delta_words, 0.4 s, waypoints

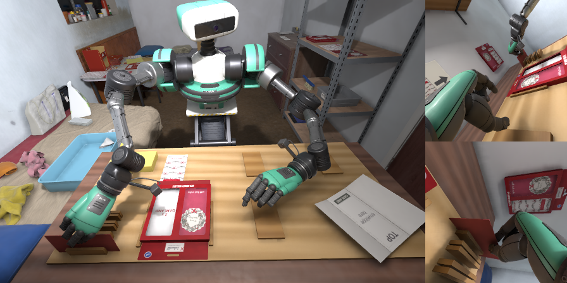R -346 460 235, -67 73 -10, 0 -14 -99, 0, tips 15 39 124, 16 52 126, 6 43 74, -10 41 66, -21 39 59. L 88 454 316, -56 78 -29, 69 63 36, 37, tips 15 -9 125, 15 -77 125, 6 -44 74, -10 -40 66, -22 -39 60. Base. Camera 542, -3 60 80, 100 5 0

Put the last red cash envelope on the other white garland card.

R right 16 up 45 away 10 tipaway 1 ccw 3 open 1t501510496i502487495m500500497r500500497l501500497 L left 1 tipaway 0 close 9t500494500i500508500m500500500r500500500l501500499 B500500500
